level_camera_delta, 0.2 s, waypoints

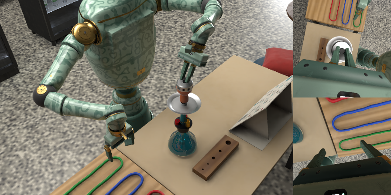R -165 1000 794, 0 100 0, -70 0 -72, 110. L 112 770 969, -33 89 -32, -71 -1 71, 17. Base. Camera 1213, -4 67 74, 100 6 0

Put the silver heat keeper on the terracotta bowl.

R500500500 L500501500500500500540 B500500500
